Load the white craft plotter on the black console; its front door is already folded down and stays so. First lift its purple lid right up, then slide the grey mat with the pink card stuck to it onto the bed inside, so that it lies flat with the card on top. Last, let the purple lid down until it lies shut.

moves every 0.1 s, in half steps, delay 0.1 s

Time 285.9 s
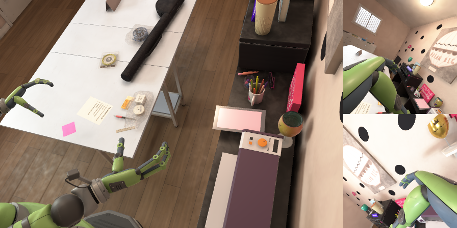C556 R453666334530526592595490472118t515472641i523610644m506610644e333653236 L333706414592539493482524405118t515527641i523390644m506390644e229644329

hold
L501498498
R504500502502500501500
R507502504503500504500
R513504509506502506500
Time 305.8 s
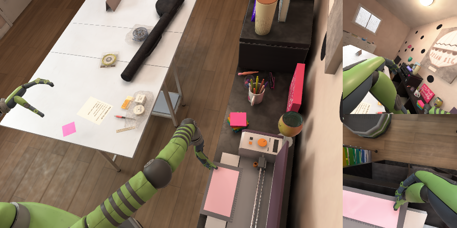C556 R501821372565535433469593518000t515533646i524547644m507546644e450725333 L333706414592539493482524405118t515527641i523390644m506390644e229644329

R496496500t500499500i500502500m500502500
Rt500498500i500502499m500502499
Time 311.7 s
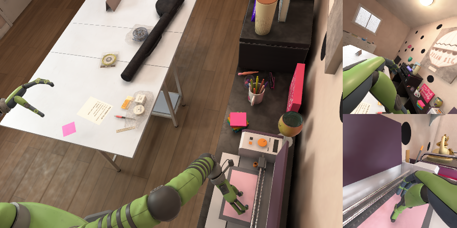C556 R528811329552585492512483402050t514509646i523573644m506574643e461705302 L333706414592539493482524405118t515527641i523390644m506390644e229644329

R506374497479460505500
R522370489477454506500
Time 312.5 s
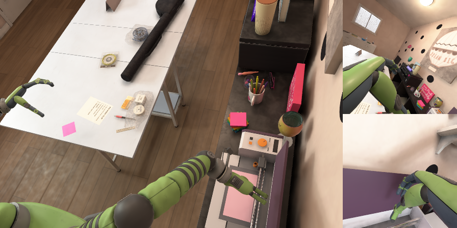C556 R540768325548588495561462430051t515508646i523573644m506574643e447675288 L333706414592539493482524405118t515527641i523390644m506390644e229644329

R564408473482462504500
R569448473487476502500
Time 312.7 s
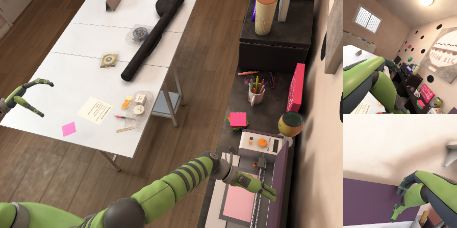C556 R545759323547588495570459442051t515508646i523573644m506574643e443669284 L333706414592539493482524405118t515527641i523390644m506390644e229644329

R566486474493486501500
R548526482
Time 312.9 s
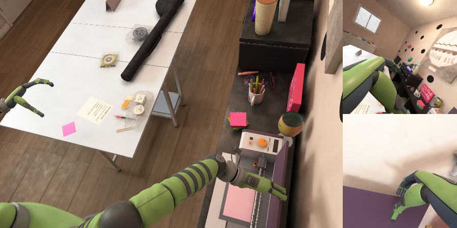C556 R551754321547588495575458449051t515508646i523573644m506574643e442668282 L333706414592539493482524405118t515527641i523390644m506390644e229644329

R526546489
R507548495
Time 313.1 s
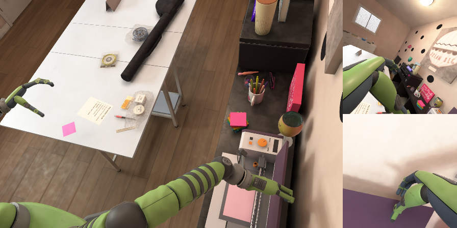C556 R555757319546588495575457450051t515508646i523573644m506574643e444670282 L333706415592539493482524405118t515527641i523390644m506390644e229644329

R499536497e517520498
R496520498
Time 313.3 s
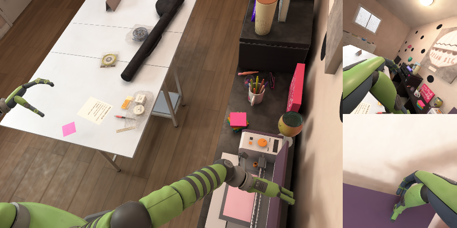C556 R556762319547588495575457450051t515508646i523573644m506574643e446673283 L333706414592539493482524405118t515527641i523390644m506390644e229644329

hold
hold
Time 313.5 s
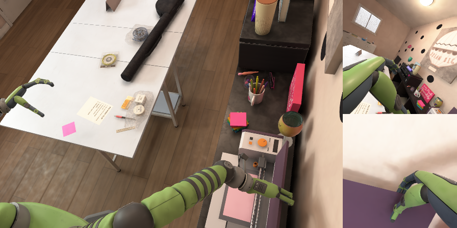C556 R556764319547588495575457450051t515508646i523573644m506574643e447674283 L333706414592539493482524405118t515527641i523390644m506390644e229644329

hold
R490498502
R479496505
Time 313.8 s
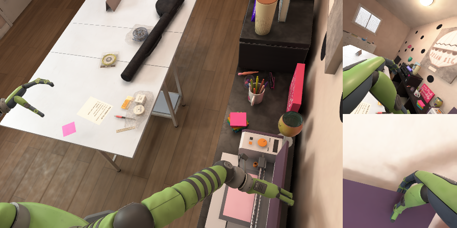C556 R556764319547588495575457450051t515508646i523573644m506574643e447674282 L333706414592539493482524405118t515527641i523390644m506390644e229644329

R460496511
R441496516
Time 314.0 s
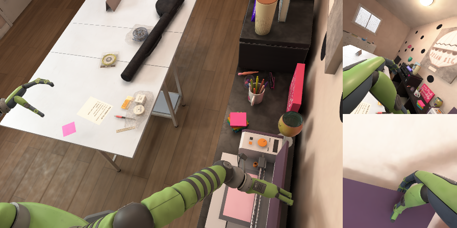C556 R555764319547588495575457450051t515508646i523573644m506574643e447674283 L333706414592539493482524405118t515527641i523390644m506390644e229644329

R424502523
R412508526m500498500
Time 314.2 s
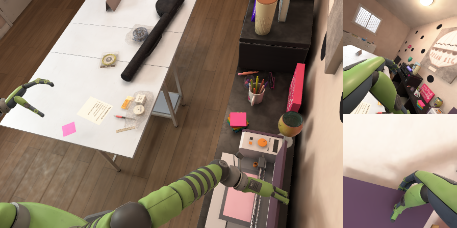C556 R551764321547588495575457450052t515508646i523573644m506575644e445672283 L333706414592539493482524405118t515527641i523390644m506390644e229644329

R406518527m500497500
R406528527
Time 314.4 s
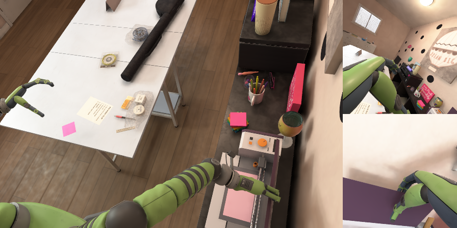C556 R544764323547588495575457450052t515508646i523573644m506575644e443670283 L333706414592539493482524405118t515527641i523390644m506390644e229644329

R411540527
R414548525
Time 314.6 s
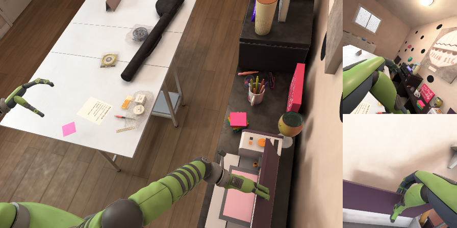C556 R536767326547588495575457450051t515508646i523573644m506574644e442668284 L333706414592539493482524405118t515527641i523390644m506390644e229644329

R422558524m500498499
R428566521e521526520
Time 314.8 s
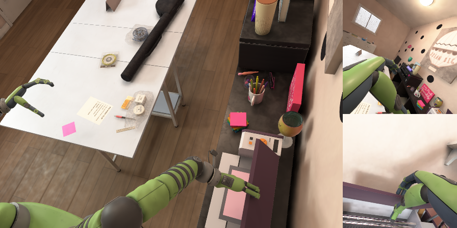C556 R528771328547588495575457450051t515508646i523573644m506574644e441668286 L333706414592539493482524405118t515527641i523390644m506390644e229644329

R439576517
R450578514
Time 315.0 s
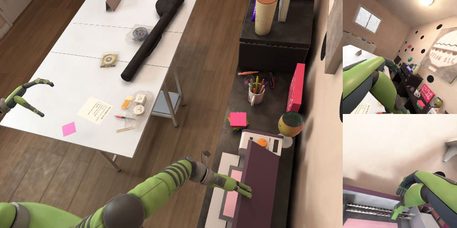C556 R522776330547588495575457450051t515508646i523573644m506573643e443670288 L333706414592539493482524405118t515527641i523390644m506390644e229644329

R462574512
R471564507
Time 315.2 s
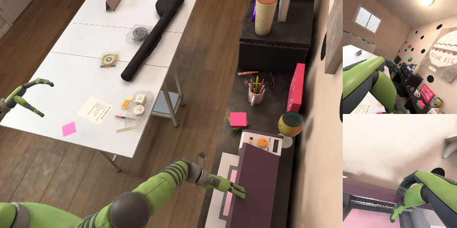C556 R517783331547588495575457450050t515508646i523573644m506573643e446673290 L333706414592539493482524405118t515527641i523390644m506390644e229644329

R480548503
R487536500
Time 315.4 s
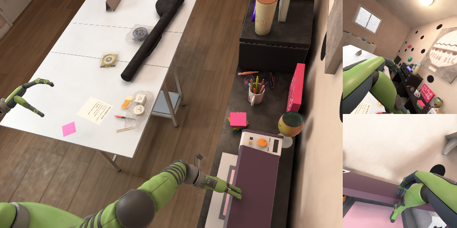C556 R515790332547588495575457450050t515508646i523573644m506572643e448677292 L333706414592539493482524405118t515527641i523390644m506390644e229644329

R491524500m500500501
R496516500m500501500
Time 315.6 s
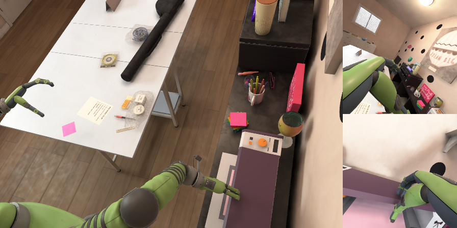C556 R513793333547588495575457450050t515508646i523573644m506572643e449679294 L333706414592539493482524405118t515527641i523390644m506390644e229644329

R497508501m500501500
R498504499
